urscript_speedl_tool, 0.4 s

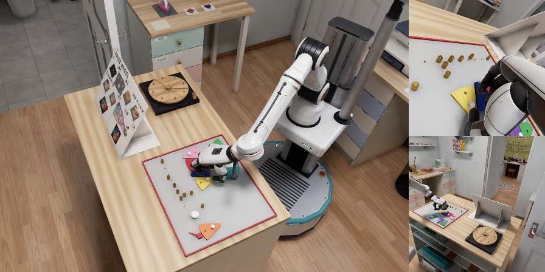R 76 1234 846, -3 100 2, -92 -3 39, 20, tips 24 38 155, 24 96 156, 9 61 105, -14 58 94, -30 56 85. Base. Camera 1267, 4 75 66, 100 -5 0

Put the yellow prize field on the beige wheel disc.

speedl(in_tool([-0.001, 0.002, 0.000, 0.00, 0.00, 0.00]), a=5)
rq_move(219)
set_thumb([0.000, 0.000, 0.000])
set_index([0.000, 0.000, 0.000])
set_middle([0.000, 0.000, 0.000])
set_ring([0.000, 0.000, 0.000])
set_little([0.000, 0.000, 0.000])
set_base([0.000, 0.000, 0.000])
